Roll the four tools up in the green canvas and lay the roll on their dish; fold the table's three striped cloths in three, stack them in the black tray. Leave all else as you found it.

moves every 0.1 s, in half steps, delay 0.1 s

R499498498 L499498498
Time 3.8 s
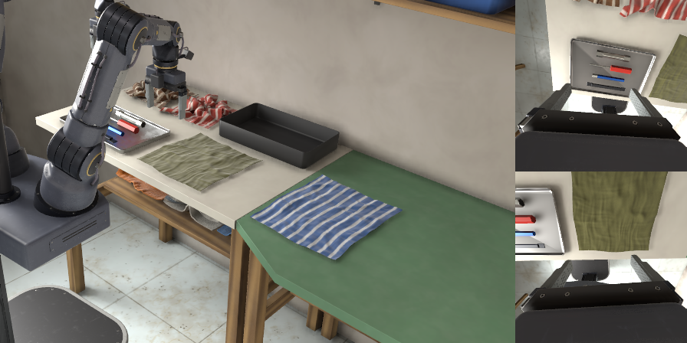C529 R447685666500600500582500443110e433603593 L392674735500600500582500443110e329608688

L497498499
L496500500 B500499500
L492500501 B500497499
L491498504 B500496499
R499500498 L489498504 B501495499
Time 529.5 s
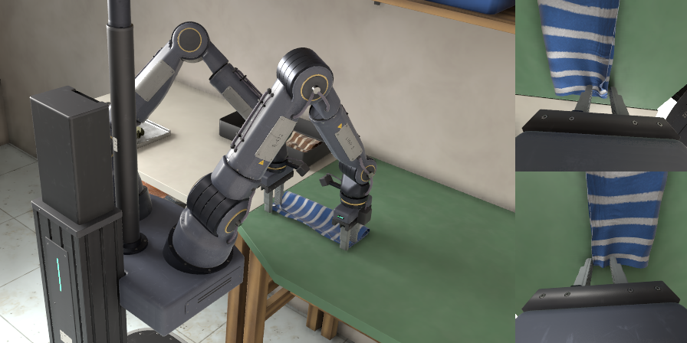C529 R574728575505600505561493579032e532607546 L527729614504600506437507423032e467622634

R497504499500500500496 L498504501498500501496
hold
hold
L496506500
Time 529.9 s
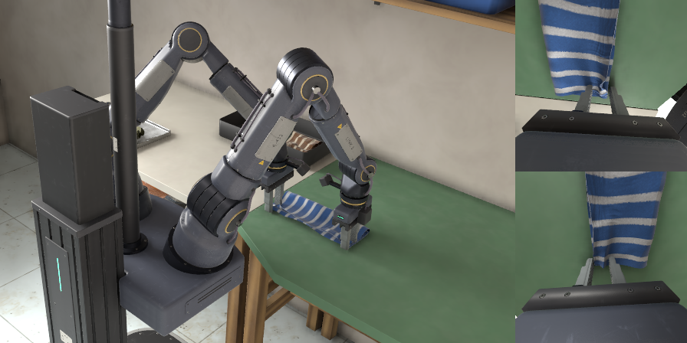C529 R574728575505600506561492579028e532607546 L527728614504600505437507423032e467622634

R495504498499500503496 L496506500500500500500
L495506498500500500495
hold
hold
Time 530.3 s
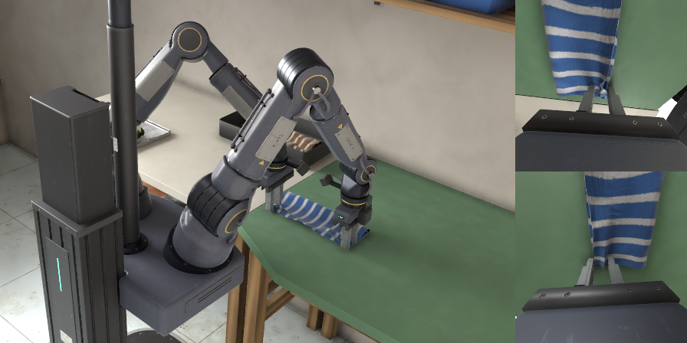C529 R574728575505600506561492579025e532607546 L527728614505600505437508423024e467622634

R495504498498500501495 L496506500499500503496
hold
L496506500
hold
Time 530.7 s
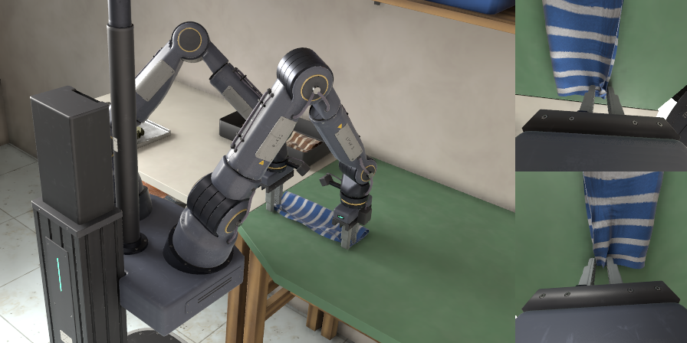C529 R574728575505600506561492579021e532607546 L527728614505600505437507423021e467622634

R497504497498500501495 L496506500500500500494
hold
hold
hold
R497506499500500500494 L496506500499500503495
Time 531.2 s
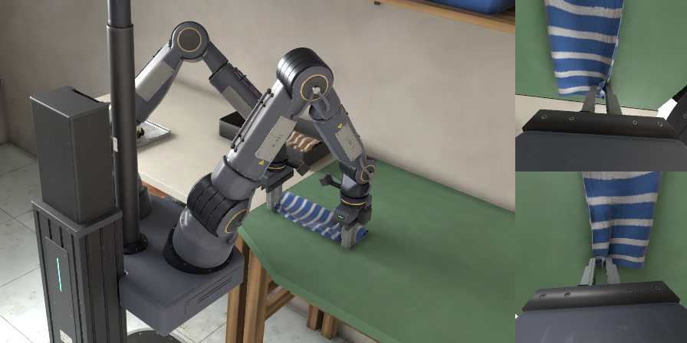C529 R574728575505600505561493579017e532607546 L527728614505600506437508423017e467622634

hold
R497504499
hold
R497504499500502500493 L494506500500500500494
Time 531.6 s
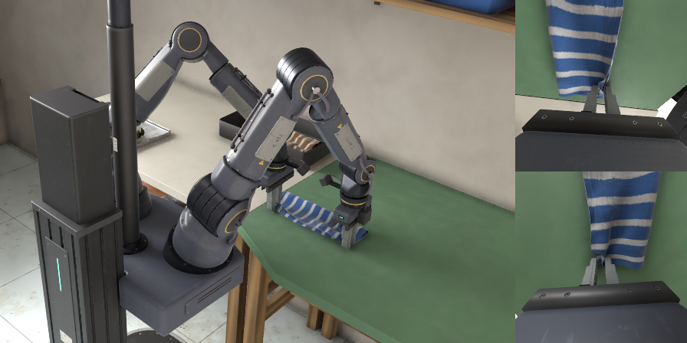C529 R574728575505600506561493579013e532607546 L527728614505600505437507423013e467622634

R497504499500502500493 L494506500500500500494
hold
L494506500
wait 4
R498502501
hold
R497504499
hold
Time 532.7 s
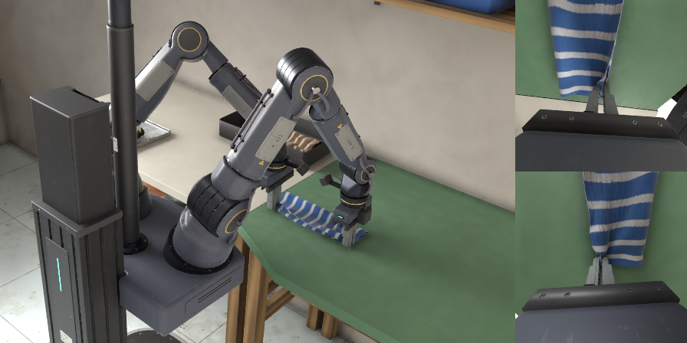C529 R574728575505600506562493578004e532607546 L527728614505600505437508423008e467621634

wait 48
R497502499
L494504500
hold
hold
hold
hold
hold
hold
R497500499
L496502501
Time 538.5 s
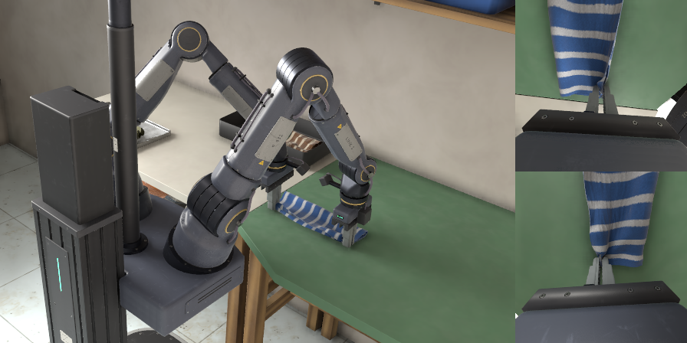C529 R574728575505600506562493578004e532607546 L527728614505600505437508423008e467621634

R498496501 L496500501
R498494501 L494496500
R497490499500500500495 L496492500
R497484499 L496488501
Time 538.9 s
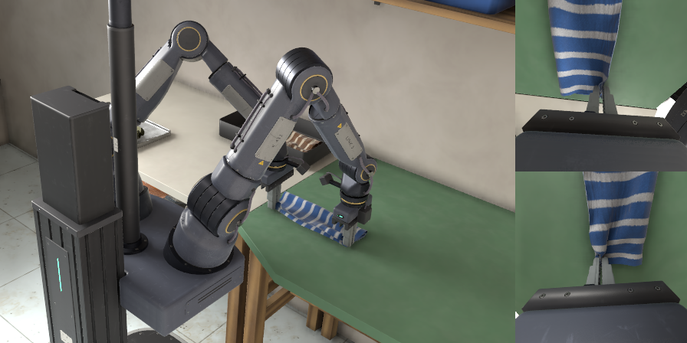C529 R574727575505600505562493578003e531607545 L527727614505600505437507423006e466621634

R497480499 L498484501
R498480501 L497480499
R498480501 L497480499500500500495
R497482499 L497482499
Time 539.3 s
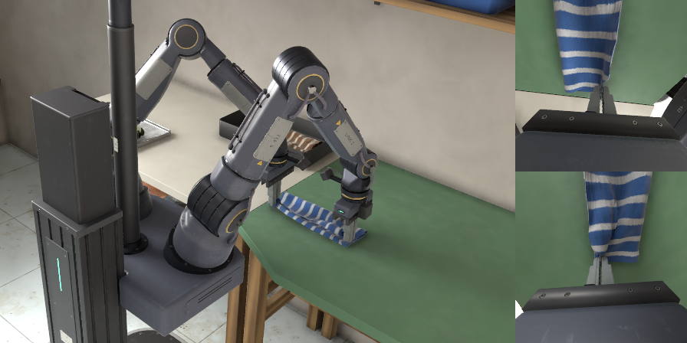C529 R574724575505600506562493578003e529606543 L527724614505600505437507423004e465620634

R497488499
L498496501
hold
hold
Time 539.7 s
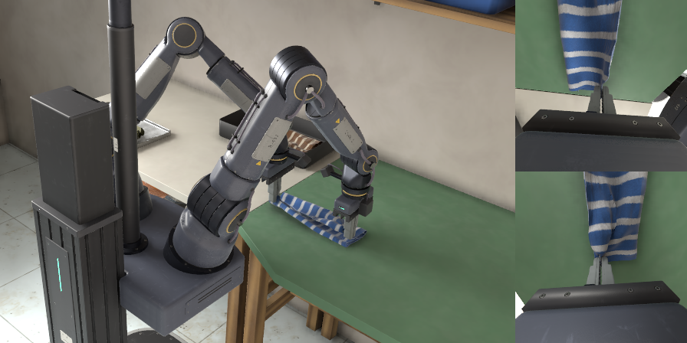C529 R574722575505600506562493578003e528605542 L527722614505600505437507423003e464619634

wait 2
R497504499 L496502500
R497510499501498497500 L497508499
R497514497503498497500 L497510499
R497512497505500496500 L498510501
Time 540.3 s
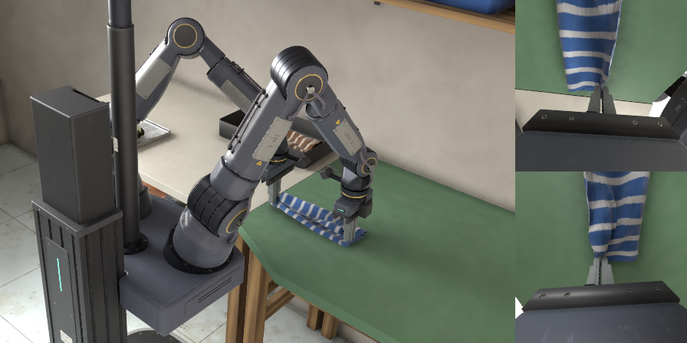C529 R574723575506600506561492579003e528605542 L527724614504600505437507423003e464619634

R497508499 L498508501
R498504501503500497515
R498502501 L497502499
hold
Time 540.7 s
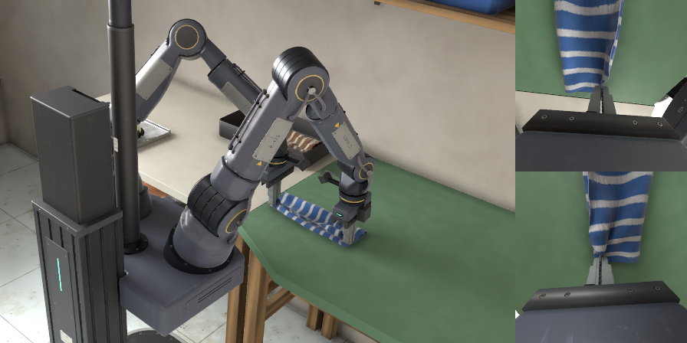C529 R574725575508599509561488578003e529606542 L527725614505600505437507423003e465620634

hold
hold
hold
R497498499500500500514
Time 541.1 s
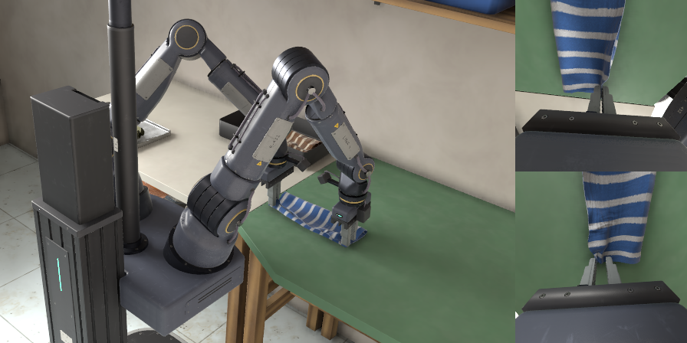C529 R574725575508599509561488578018e529606542 L527725614505600505437507423003e465620634

R497496499
R497494499
R497490499
R495488498
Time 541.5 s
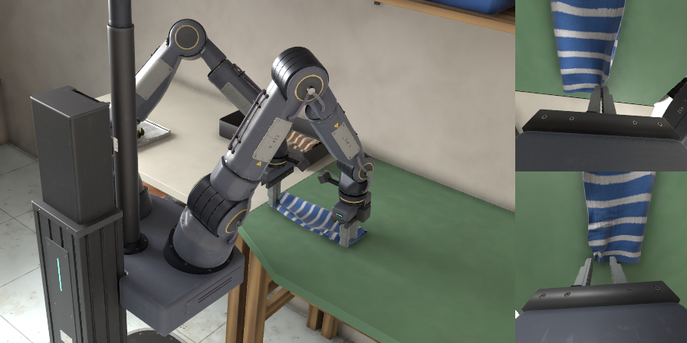C529 R574725575508599509561488578032e529605542 L527725614505600505437507423003e465620634

R495490498
R497494499
hold
hold
hold
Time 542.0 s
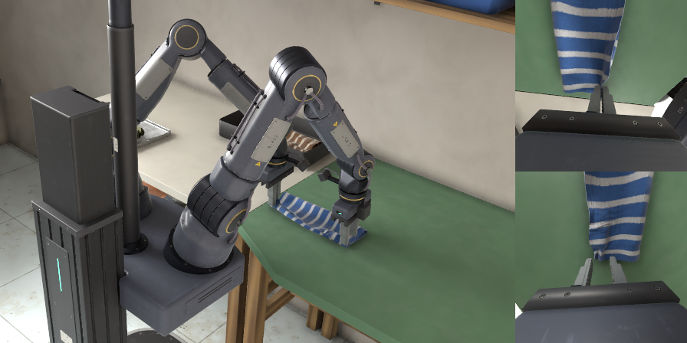C529 R574723574508599509561488578032e528605540 L527725614505600505437507423003e465620634

R500502504
R500504506499502503500
R500508504
R499510503
R498512501
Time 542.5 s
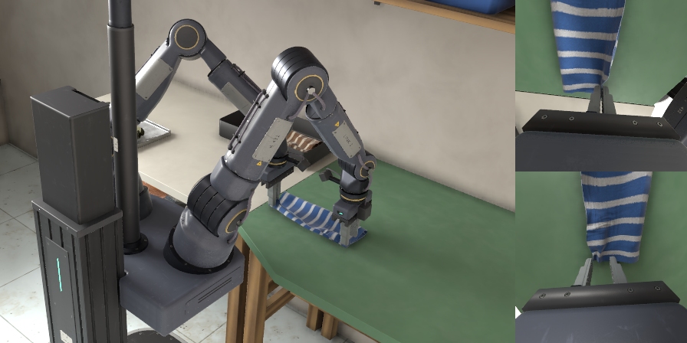C529 R574725575506599508562490578032e529606542 L527725614505600505437507423003e465620634

R498510501
R497508499
R497504499
hold
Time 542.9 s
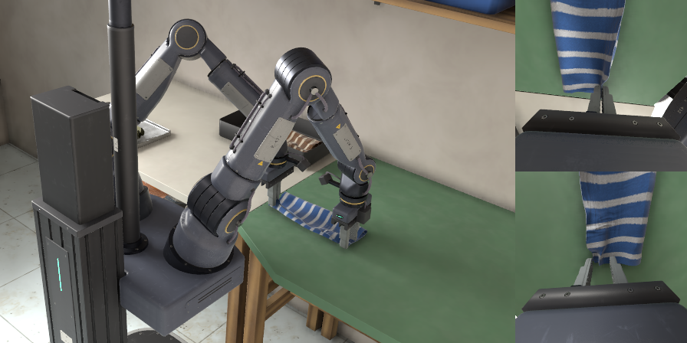C529 R574727575506599508562490578032e531606544 L527725614505600505437507423003e465620634

hold
R498500501
R498502501
R498506501499498498500
R498506501
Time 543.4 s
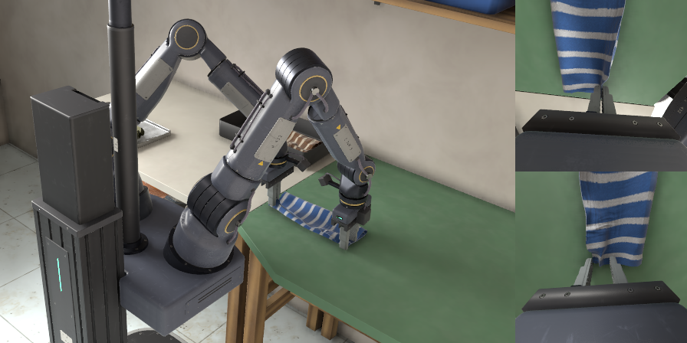C529 R574728575506599508562490578032e531607544 L527725614505600505437507423003e465620634

R498506501
hold
R497506499500500500496
hold
R498504501
hold
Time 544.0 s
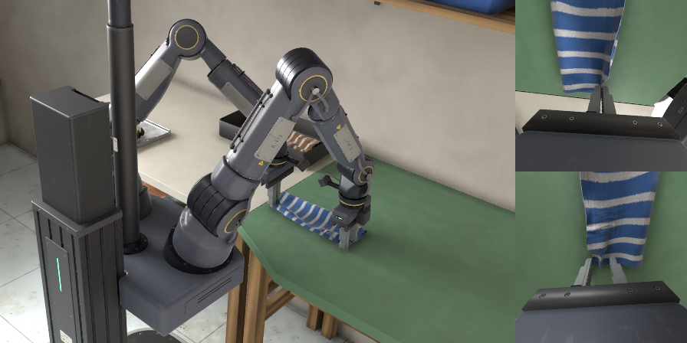C529 R574728575507599508561490579032e531607545 L527725614505600505437507423003e465620634

hold
hold
R497504499502500499496
hold
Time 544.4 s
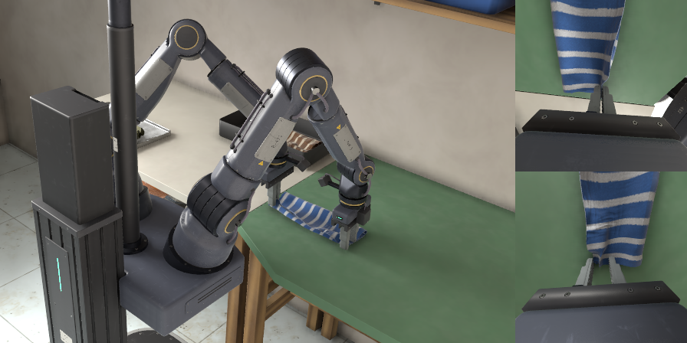C529 R574728575507599508561490579028e531607545 L527725614505600505437507423003e465620634

R497504499500502500495
hold
R498504501500500500496
hold
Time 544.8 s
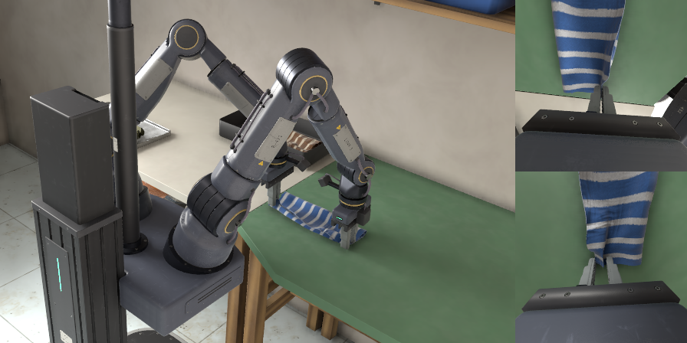C529 R574728575507599508562490578020e531607545 L527725614505600505437507423003e465620634

R498504501499500498495
hold
R497506499500500500494
R497506499500500500494
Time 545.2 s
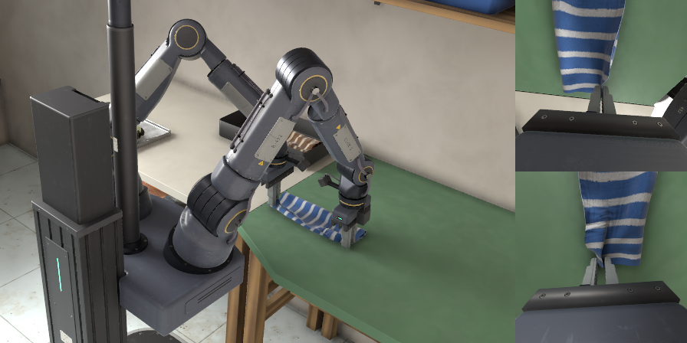C529 R574728576507599508561489578013e531607545 L527725614505600505437507423003e465620634

hold
R495504498
hold
hold
R495506498
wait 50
R495504498
hold
hold
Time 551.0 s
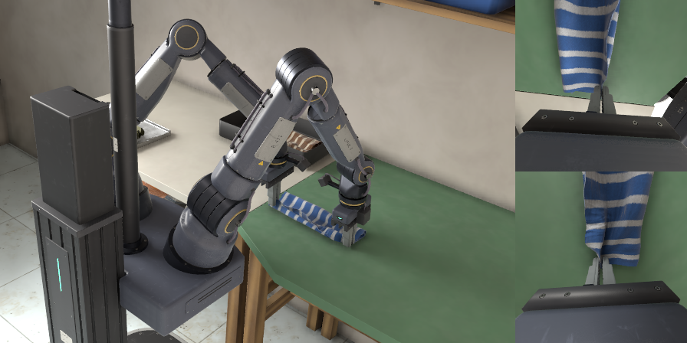C529 R574728576507599508561489578005e531607544 L527725614505600505437507423003e465620634

R497502497
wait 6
R495502498
R495500498
hold
R497498499
R497494499
R497490499
R497486499 L498496501
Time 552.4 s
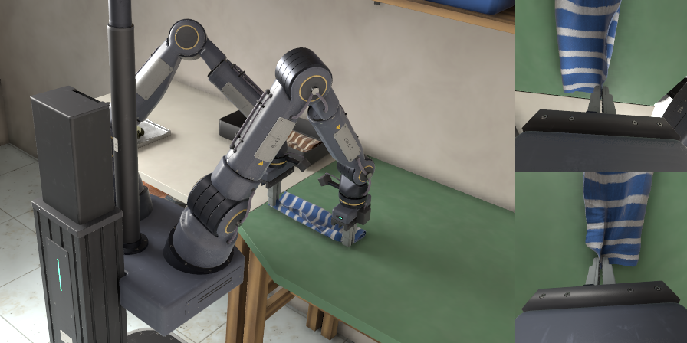C529 R574727576507599508561489578005e531607544 L527725614505600505437507423003e465620634

R497480499 L498488501
R497478499 L497482499
R498480501 L497480499
R498482501 L498482501
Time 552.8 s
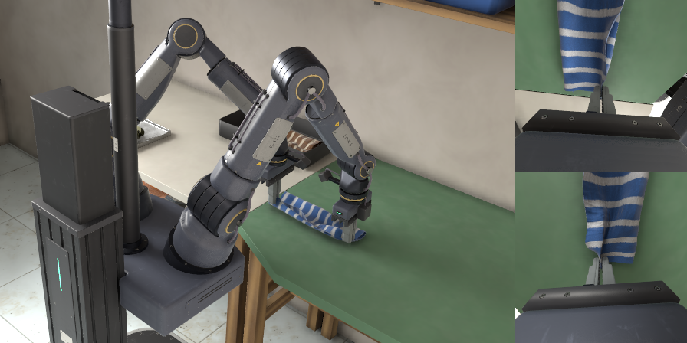C529 R574724575507599508561489578005e529605542 L527723614505600505437507423003e464619634

R498488501 L498488501
hold
hold
hold
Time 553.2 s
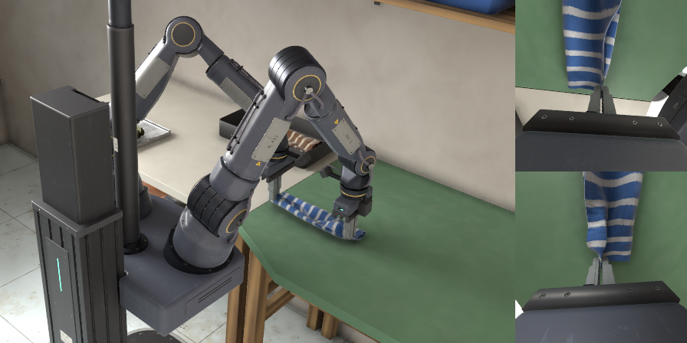C529 R574722576507599508561489578005e527605541 L527721614505600505437507423003e463619634

R499484503 L499486503
R500470506 L500472506
R503454512500498500500 L503458512502498499500
R503446518 L504450520504496499500
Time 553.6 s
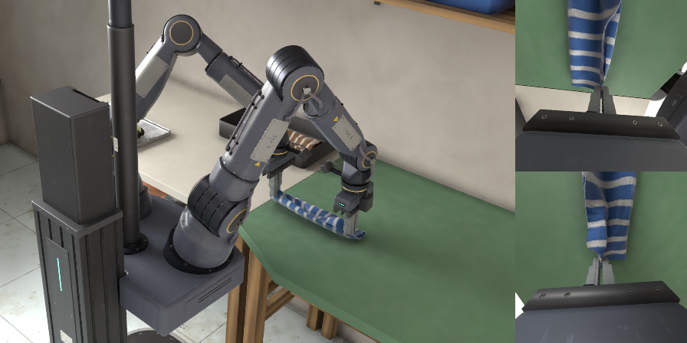C529 R574718576507599508561489578005e526604539 L527717615505600505437507423003e462618634

R503438529 L505442528503496497500
R502436538502498499500 L503438535503496497500
R499440546 L500442543503498497500
R495444552504500499500 L495446552503498497500
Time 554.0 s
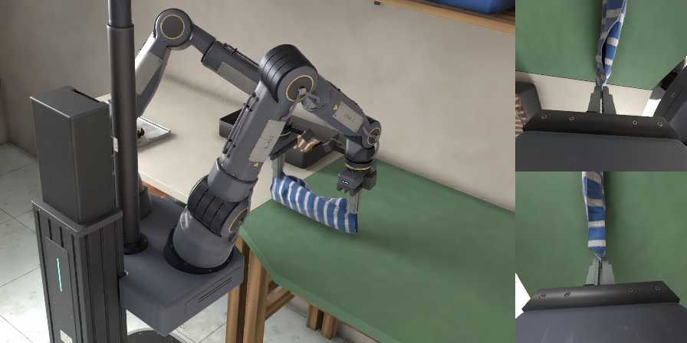C529 R576705583507599509560489579005e522603536 L529705621506599508439510421003e457615635

R487452559504500499500 L486454557505500496500
R480458564503500497500 L480460562506500498500
R476466564503500497500 L476466564504500499500
R477470565 L474470564503500497500
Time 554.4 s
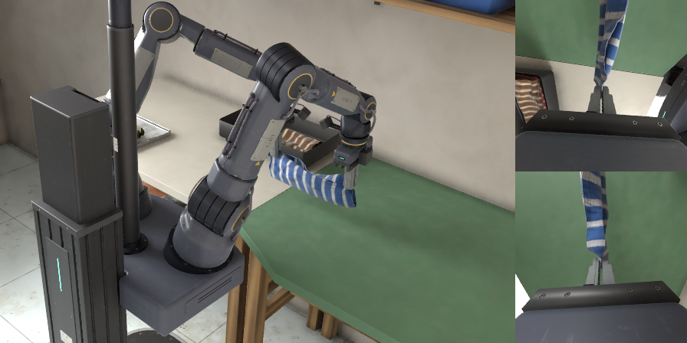C529 R573696596509599511560486579005e521602537 L526696634508599511440513421003e449612638

R475474566504500499500 L472474565503500497500
R474478569505498496500 L471478568506500498500
R474482569505498496500 L473484567506500498500
R474486571505500496500 L474486569505500496500
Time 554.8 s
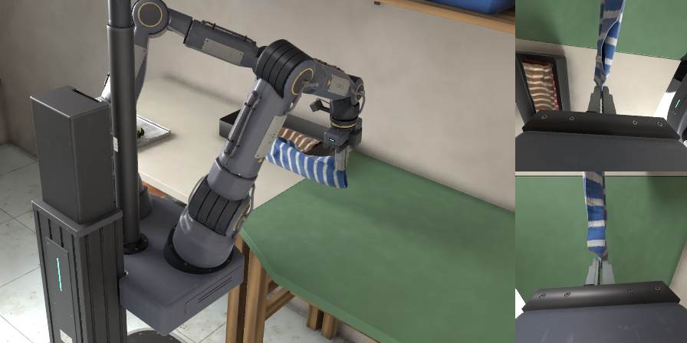C529 R568691610511599513559483579005e521602542 L521691648510599513440517422003e441610642

R476488574506500498500 L475488572505500496500
R477490572505500496500 L474490571505500496500
R476492570505500496500 L476492568505500496500
R474492571507500495500 L474492571507500495500
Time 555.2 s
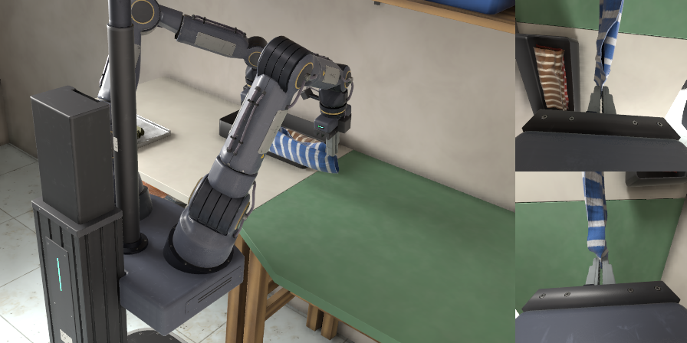C529 R563689626513598516559479578005e522603550 L516689663513598516440520422003e434609645

R476492570e491506549 L476492570507500495500
R478492574505500496500 L475492572507498495500
R479494575507500495500 L477494572505498496500
R481494572507500495500 L478496569505500496500
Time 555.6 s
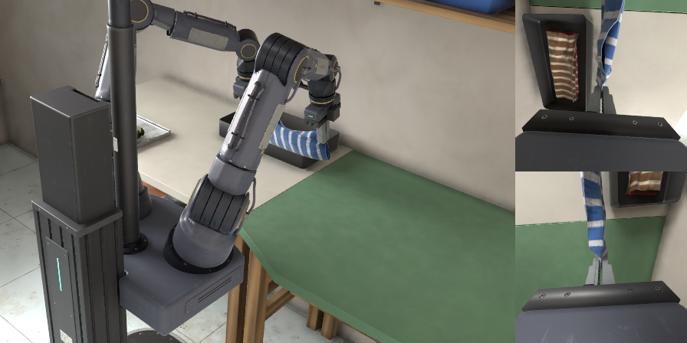C529 R559687642516597520558475577005e521604560 L511688679516597520442525423003e429609647

R483494571507500495500 L483496569507500495500
R485496575507500495500 L484494573507500495500
R490498573507500495500 L488496572507500495500
R493498574507500495500 L493498574507500495500
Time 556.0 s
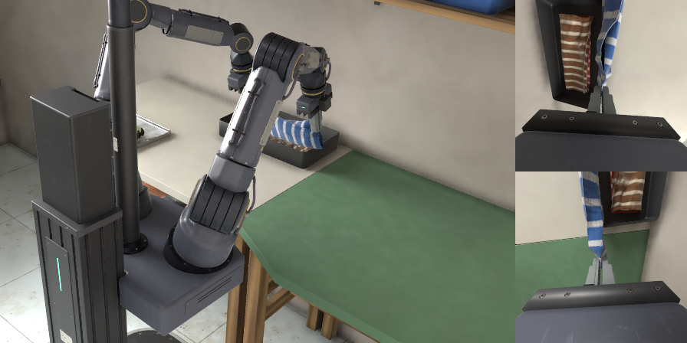C529 R556687657519595524558470576005e520607571 L508687694519595523442530424003e426611650

R496500575507500495500 L496500575509500494500
R496502577509500494500 L496500575509500494500
R500504575509500494500 L497502574509500494500
R502506575508500493500 L502502575508500493500
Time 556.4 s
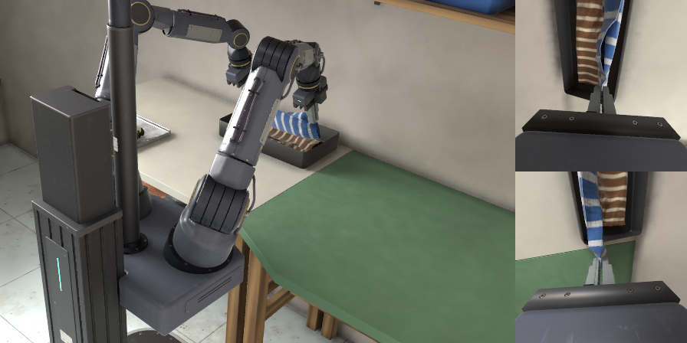C529 R555687674522593528556464574005e519613583 L507687710523593528443536426003e427614655

R506508575508500493500 L506506575508500493500
R509510576510500494500 L510506574508500493500
R518514572510500494500 L516508571510500494500
R522516566510500492500 L520510567510500494500
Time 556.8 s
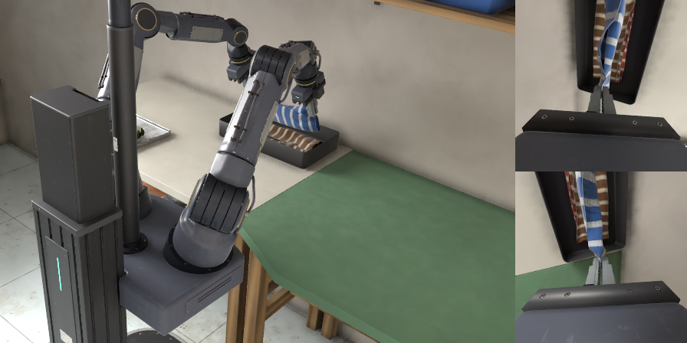C529 R557689690527590533555457572005e518622595 L508689726527591532445542428003e429620661

R523520558508500493500 L523516558510500494500
R524524549509500494500 L524522549508500493500
R521524537507500495500 L521522537507500495500
R516522528505500496500 L515520526505500496500
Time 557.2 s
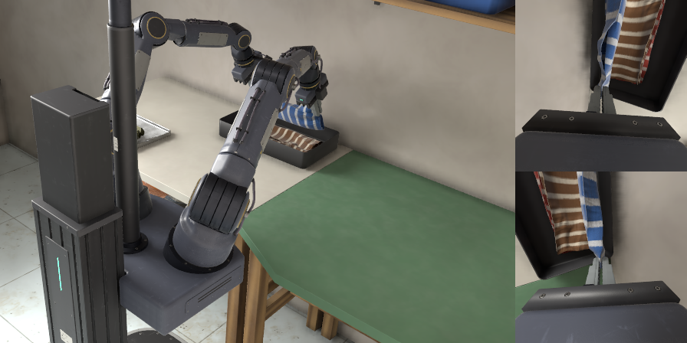C529 R562694702531587538553451570004e519633605 L513693739531587537447549430003e435627667

R512518519505500496500 L512516519
R508512510 L507510512504498499500
R503504503 L506506504
L502500499502500499500
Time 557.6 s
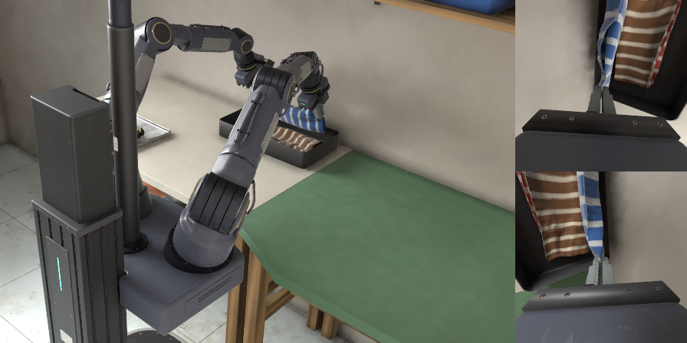C529 R564698707533586540552449568004e520639609 L516697743532586540448551431003e438631669

R499498498
hold
hold
hold
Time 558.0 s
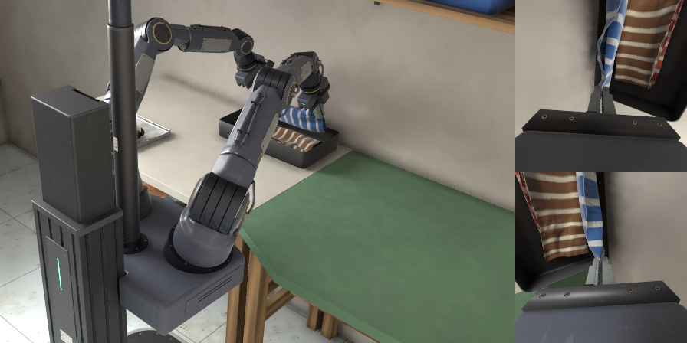C529 R564698707533586540552448568004e520639609 L516697743532586540448551431003e438631670

hold
L500496496
R502498495 L502496495
hold
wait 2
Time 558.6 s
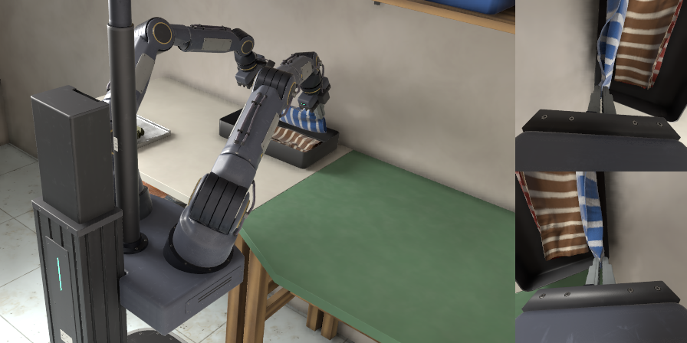C529 R565698706533586540552449568004e520639609 L516697743532586540448551431003e438631669

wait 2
R497502493 L495500493
R493508488498500501500 L491502488498500501500
R489512483497498503500 L487508484496500501500
R486514482497498503500 L486514482496500501500
R486518482495500504500 L486520480495500504500
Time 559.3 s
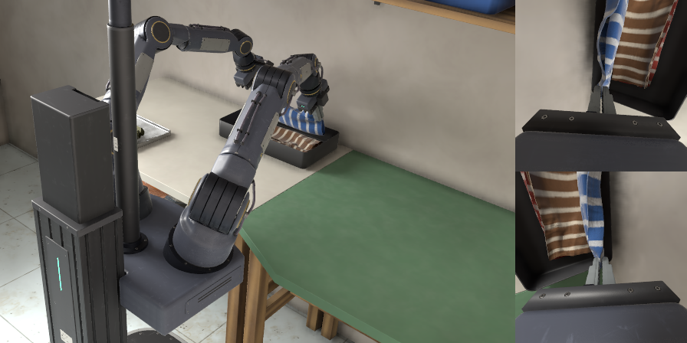C529 R563700705532587539552450569004e520638608 L515698741532587539448550431003e437630669

R486522482493500505500 L484522481493500505500
R489524483492500507500 L486524482491500506500
R489526483492500507500 L486526482491500506500
R487526484491500506500 L486528482494500507500
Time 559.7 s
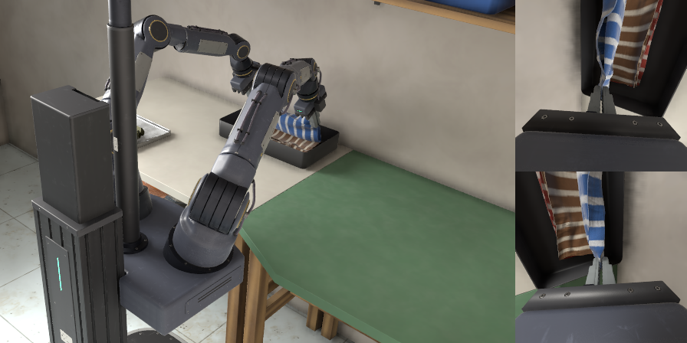C529 R561705702528589535553455572005e520637607 L512703737529589534446545429003e435630669

R487526484491500506500 L486528482494500507500
R489526483492500507500 L488528481492500507500
R491526482492500507500 L487528484492500507500
R489524483493500505500 L487528484491500506500
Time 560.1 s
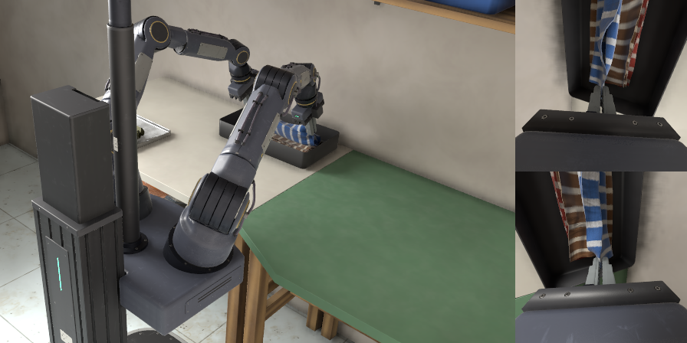C529 R558710699524592530555462574005e521638608 L509709734525592530444539426003e436631670

R490522485493500505500 L487526484491500506500
R490520487493500505500 L489524483493500505500
R493518488493500505500 L492522486495500504500
R494516490495500504500 L493520488495500504500
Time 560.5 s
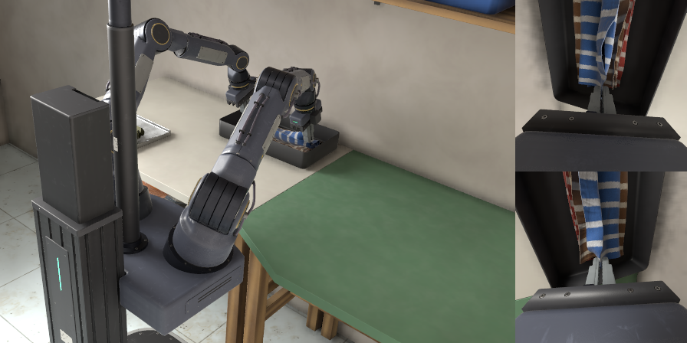C529 R556716696520595525557468576005e522640609 L506715731521595524443532424003e436632671

R495514493497500503500 L494516491495500504500
R498512494 L496510495
R499508496499500503500 L499506496499500503500
L499502498
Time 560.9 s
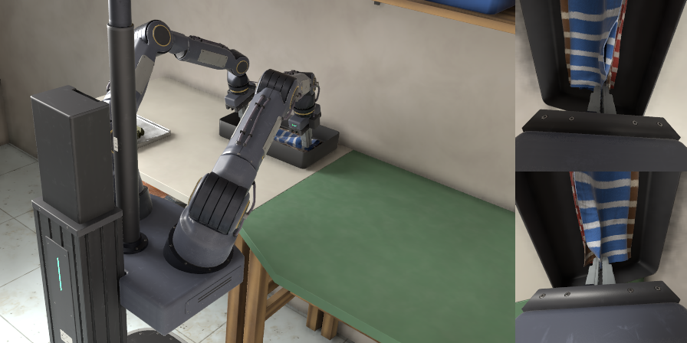C529 R555719695518596522557472577004e522641609 L505719730518596521442528423003e437634672

hold
hold
hold
hold
R504494500499502498500 L504496500
